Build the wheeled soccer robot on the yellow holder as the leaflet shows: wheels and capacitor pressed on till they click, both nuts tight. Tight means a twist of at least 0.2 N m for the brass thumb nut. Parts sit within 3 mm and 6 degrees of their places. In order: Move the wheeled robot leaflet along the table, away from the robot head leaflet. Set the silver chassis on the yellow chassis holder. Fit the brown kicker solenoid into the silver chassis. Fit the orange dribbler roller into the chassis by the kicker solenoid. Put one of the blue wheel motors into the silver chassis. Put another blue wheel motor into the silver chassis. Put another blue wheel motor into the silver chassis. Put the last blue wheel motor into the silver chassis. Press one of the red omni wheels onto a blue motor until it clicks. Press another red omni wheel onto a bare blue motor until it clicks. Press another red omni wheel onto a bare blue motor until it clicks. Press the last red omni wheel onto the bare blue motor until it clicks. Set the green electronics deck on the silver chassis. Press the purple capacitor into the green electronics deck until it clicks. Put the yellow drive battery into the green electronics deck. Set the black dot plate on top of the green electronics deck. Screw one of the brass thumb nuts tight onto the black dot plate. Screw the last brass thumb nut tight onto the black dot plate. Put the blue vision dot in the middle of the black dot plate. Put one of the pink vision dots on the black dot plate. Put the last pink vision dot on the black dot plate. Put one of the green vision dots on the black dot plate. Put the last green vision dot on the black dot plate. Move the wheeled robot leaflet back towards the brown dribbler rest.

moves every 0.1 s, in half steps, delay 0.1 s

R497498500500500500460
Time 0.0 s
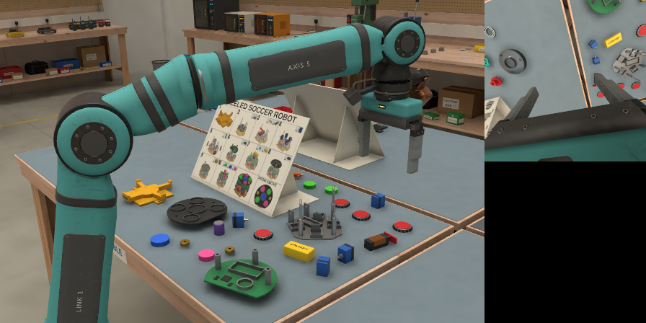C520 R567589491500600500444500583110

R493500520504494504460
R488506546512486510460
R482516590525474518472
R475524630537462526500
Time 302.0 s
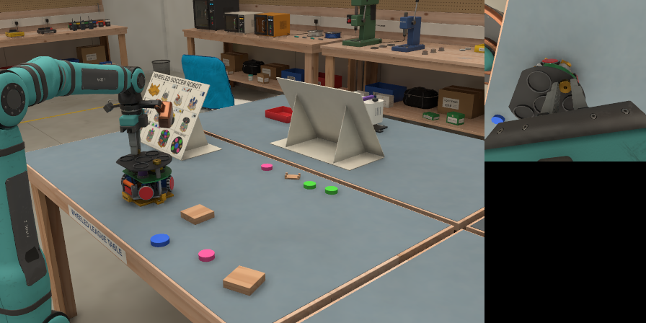C520 R411633652500600501516499599021

hold
hold
R500498497500500500500
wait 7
R500498497500500500511
hold
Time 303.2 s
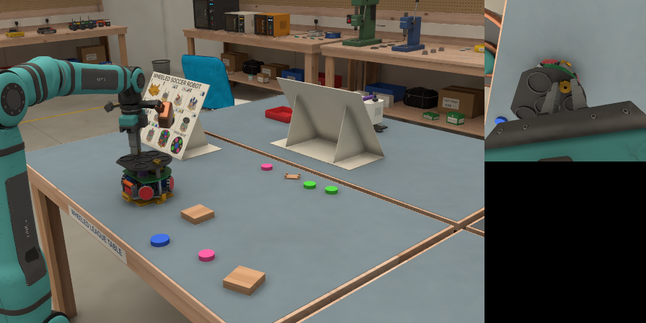C520 R411633652500600501518499598021

hold
hold
R499490499
R497470497
R501448486500496500500
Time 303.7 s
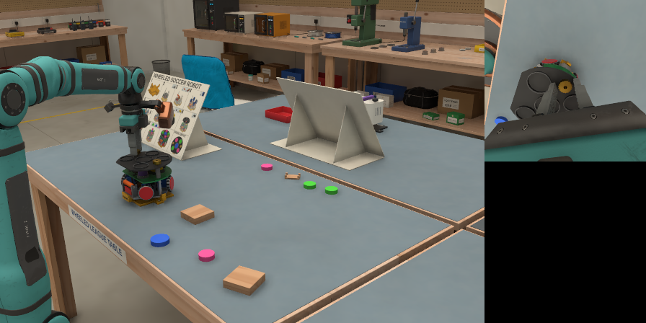C520 R411633652500600501518499598032

R512436451500484500500
R527440411500472500500
R541464373500462500500
R548494354500456500500
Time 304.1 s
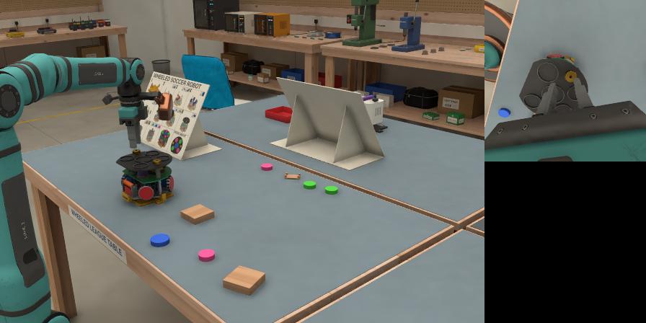C520 R412625646500600501511499599032

R551518345499454499500
R553526344499454499500
R551528342499454499500
R551528342499454499540
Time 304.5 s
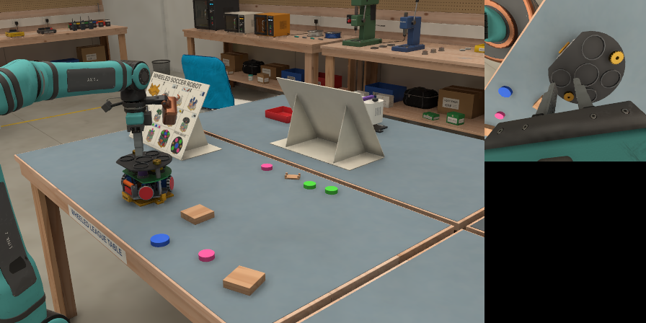C520 R420625622499600501486499599032

R551530342499454499500
R551530342499454499500
R551530342499454499500
R551530342497454497500
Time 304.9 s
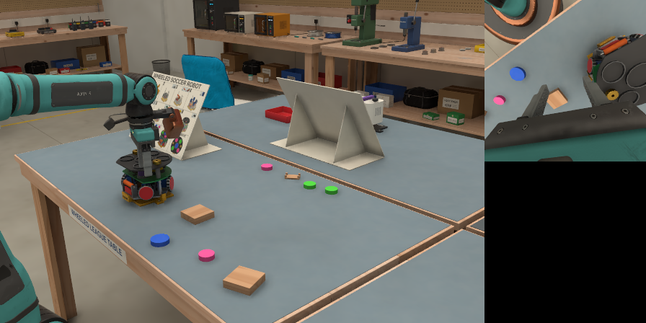C520 R428630597499600501461499592073

R550536344497454497500
R548546351497454497500
R541568376499456499500
R530586408499462499500
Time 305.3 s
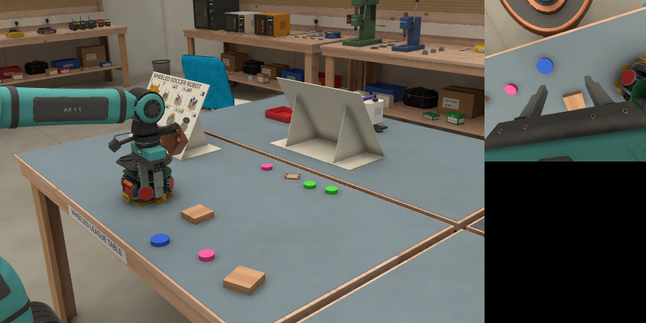C520 R436636572499600501439499579072

R517588444496474498500
R508572473496486498500
R502544490
R500520497
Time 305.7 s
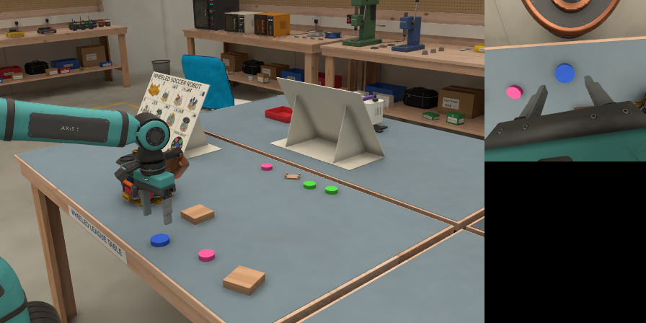C520 R440649560500600500426500567072

R499506499
hold
hold
hold
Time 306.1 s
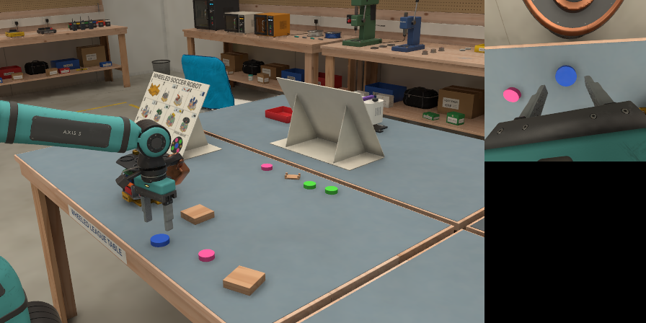C520 R440652560500600499426501567072

hold
hold
R497498500
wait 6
R499516501501498499500
R499532501503496500500
R497548500
